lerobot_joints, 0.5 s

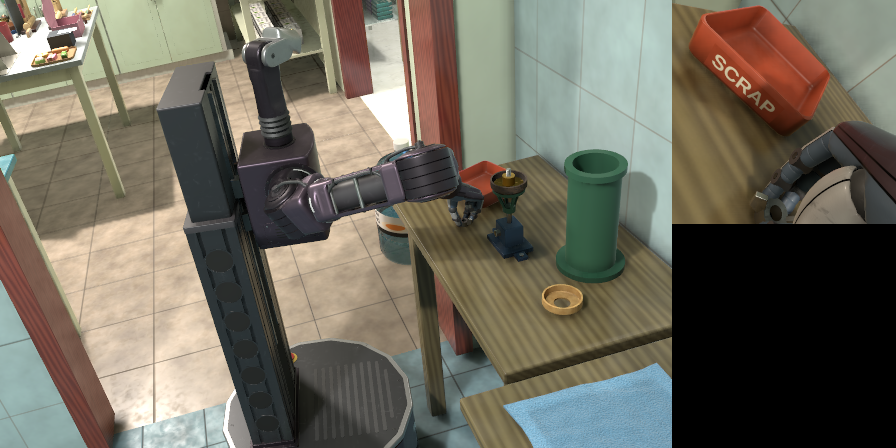R joints 118 33 -123 131 56 -50 83, 426 -17 13, 0 0 -100, 86 51 0, 12, tips 12 24 104, 20 48 105, 5 49 105, -9 36 47, -18 35 43. Torso joints 443. Base. Camera 205 -1309 856, -4 85 -53, 99 -4 -15
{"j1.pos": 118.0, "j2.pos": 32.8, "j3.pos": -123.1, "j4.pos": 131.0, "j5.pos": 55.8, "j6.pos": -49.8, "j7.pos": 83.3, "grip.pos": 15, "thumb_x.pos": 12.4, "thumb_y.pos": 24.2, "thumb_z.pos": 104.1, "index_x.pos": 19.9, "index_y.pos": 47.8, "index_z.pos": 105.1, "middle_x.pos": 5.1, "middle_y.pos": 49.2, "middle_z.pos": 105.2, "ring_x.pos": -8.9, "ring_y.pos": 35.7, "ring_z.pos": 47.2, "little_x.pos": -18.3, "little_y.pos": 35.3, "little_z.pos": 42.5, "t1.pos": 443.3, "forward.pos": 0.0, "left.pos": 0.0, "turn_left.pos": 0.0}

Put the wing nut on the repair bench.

{"j1.pos": 118.3, "j2.pos": 33.0, "j3.pos": -123.0, "j4.pos": 131.1, "j5.pos": 56.1, "j6.pos": -49.8, "j7.pos": 83.1, "grip.pos": 35, "thumb_x.pos": 11.9, "thumb_y.pos": 14.2, "thumb_z.pos": 104.2, "index_x.pos": 20.2, "index_y.pos": 60.5, "index_z.pos": 105.2, "middle_x.pos": 5.2, "middle_y.pos": 61.5, "middle_z.pos": 105.4, "ring_x.pos": -8.9, "ring_y.pos": 35.3, "ring_z.pos": 49.1, "little_x.pos": -18.0, "little_y.pos": 34.9, "little_z.pos": 43.3, "t1.pos": 443.3, "forward.pos": 0.0, "left.pos": 0.0, "turn_left.pos": 0.0}
